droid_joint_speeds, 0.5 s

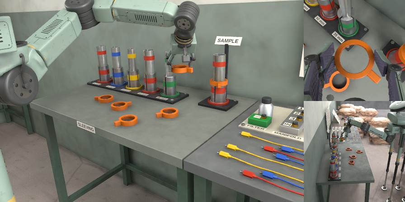R joints -18 119 97 93 99 100 67, 803 -152 177, 48 45 -75, 68 -73 -1, 69. Torso joints 618. Base. Camera -59 -757 412, 71 62 -34, 65 -76 -5

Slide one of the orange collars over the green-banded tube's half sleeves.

[-0.72, -0.37, -0.70, 0.18, 0.30, -0.44, 1.48, 0.55, 0.001, 0.000, 0.000, 0.000]
